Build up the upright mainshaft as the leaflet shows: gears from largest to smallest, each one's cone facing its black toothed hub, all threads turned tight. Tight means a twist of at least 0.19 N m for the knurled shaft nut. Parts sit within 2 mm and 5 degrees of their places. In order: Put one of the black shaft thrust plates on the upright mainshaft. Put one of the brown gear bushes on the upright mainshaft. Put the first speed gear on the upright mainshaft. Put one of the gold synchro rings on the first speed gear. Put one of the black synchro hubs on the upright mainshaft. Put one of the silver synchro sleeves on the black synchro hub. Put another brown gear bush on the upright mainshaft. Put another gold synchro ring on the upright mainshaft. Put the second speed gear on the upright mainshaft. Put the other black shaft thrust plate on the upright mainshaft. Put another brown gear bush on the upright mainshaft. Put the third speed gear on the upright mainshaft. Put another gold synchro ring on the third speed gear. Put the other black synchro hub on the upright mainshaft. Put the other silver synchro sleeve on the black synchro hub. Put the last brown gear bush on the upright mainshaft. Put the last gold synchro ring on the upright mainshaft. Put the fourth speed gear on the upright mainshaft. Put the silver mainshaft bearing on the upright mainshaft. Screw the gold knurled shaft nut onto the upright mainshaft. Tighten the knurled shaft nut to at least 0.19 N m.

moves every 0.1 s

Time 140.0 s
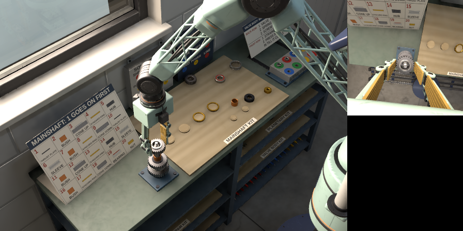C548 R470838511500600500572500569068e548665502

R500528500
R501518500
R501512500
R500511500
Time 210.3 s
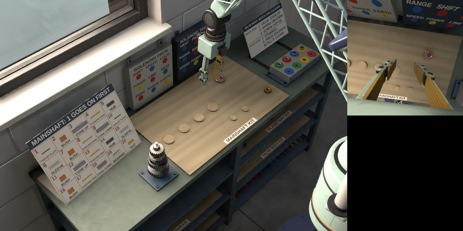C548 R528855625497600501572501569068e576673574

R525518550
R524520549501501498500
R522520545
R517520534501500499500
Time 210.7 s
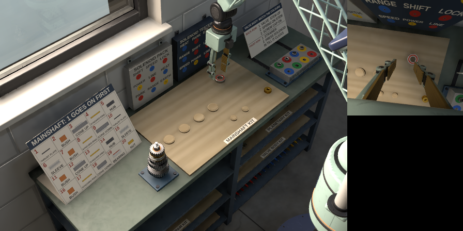C548 R538862645499600499572501569068e581683589

R512518522501500499500
R505514511
R501510504
R500504501
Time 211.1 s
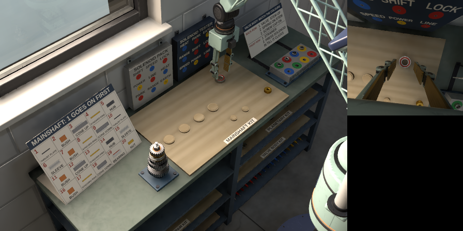C548 R541868651500600499572501569068e581688595

hold
hold
hold
R499506500
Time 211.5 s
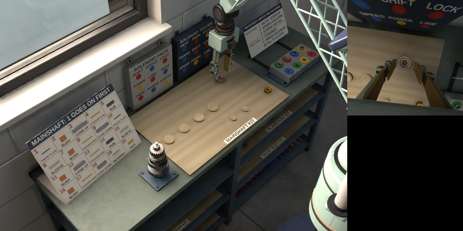C548 R541869651500600500572500569068e581688595

R499513500
R499518500
R499517500
R499512500
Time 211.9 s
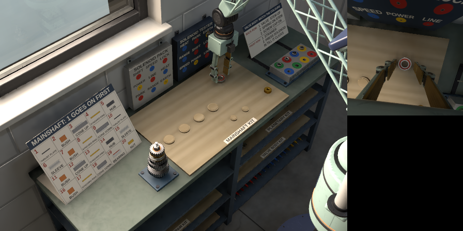C548 R541875651500600500572500569068e579692597

R499508500
hold
hold
hold
R501500500500500500477
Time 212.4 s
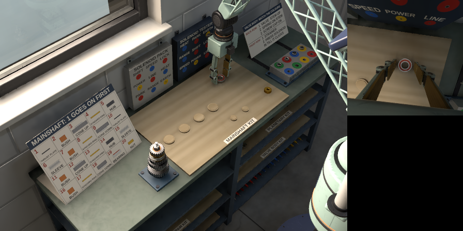C548 R541877651500600500572500569068e578694598

hold
hold
hold
hold
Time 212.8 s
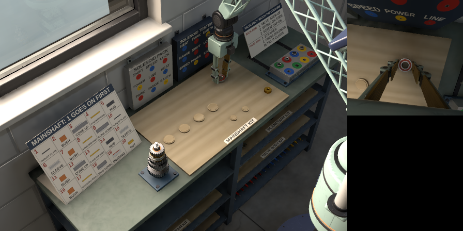C548 R541877651500600500572500569051e578694598

hold
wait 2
R499490499500500500490
R498479497
R493468486
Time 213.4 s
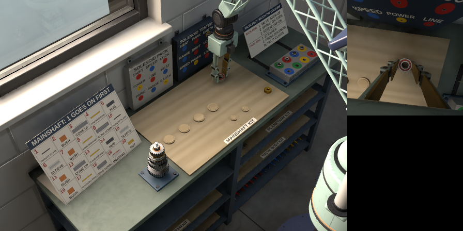C548 R540873651500600500572500569051e579691596

R486466473
R480471460
R475477454
R474482451
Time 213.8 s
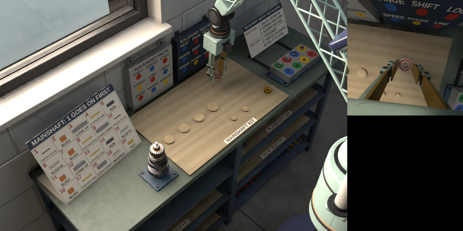C548 R533861637499600502573499569051e577680583

R474482450
R475482450
R474483450
R474482450
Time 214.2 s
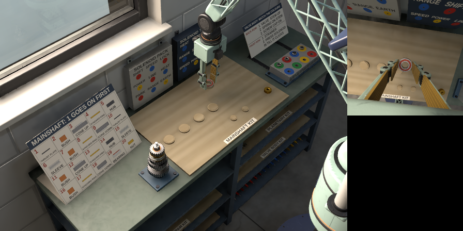C548 R523854616500600502573499569051e571672568

R474482450
R475482450
R474482450
R474482450
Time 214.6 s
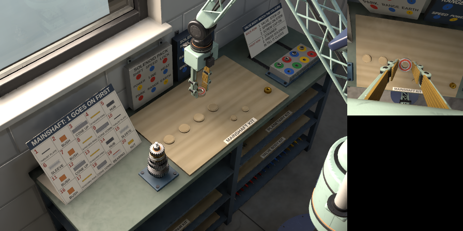C548 R513847596500600502573499569051e568666553

R474483450
R474482450
R474481450
R473482450
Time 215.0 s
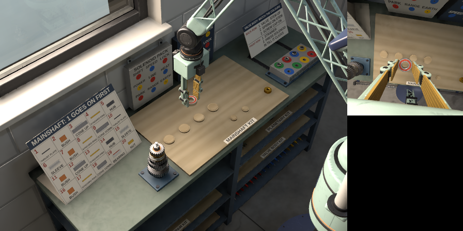C548 R503839575500600502573499569051e565661539

R473482451
R473483450
R474482450
R474482450
